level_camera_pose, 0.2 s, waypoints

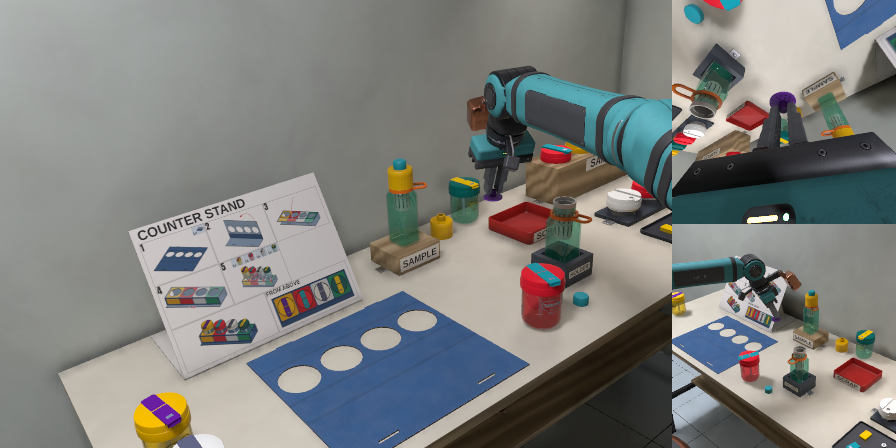R 268 483 1196, -7 92 38, -99 -1 -17, 11. Camera 1534, -4 41 91, 100 10 0
R567621549493592538401499483011

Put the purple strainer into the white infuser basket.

R585618556497592538400500493008
